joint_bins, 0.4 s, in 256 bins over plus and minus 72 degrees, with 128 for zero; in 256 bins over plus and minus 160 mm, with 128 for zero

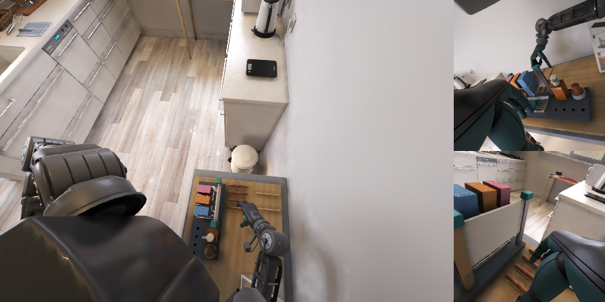R joints -18 13 -30 119 -148 73 155, 245 6 137, -29 12 -95, 49 87 -3, 49, tips 15 3 127, 15 90 125, 6 43 74, -10 40 66. L joints -41 56 -108 121 -102 -98 112, -149 163 243, 19 -9 -98, -97 11 -20, 52, tips 15 -13 125, 23 -81 126, 7 -80 125, -10 -40 66. Torso joints 707. Base. Camera 197 45 887, 25 30 -92, 77 -64 0

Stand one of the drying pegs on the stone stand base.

132 125 131 104 130 104 135 86 128 135 119 129 116 117 128 128 128 128 128 128 128 128 128 128 128 128 128 139 128 128 128 128 128 128 128 128 128 128 128 128 128 128 128 128
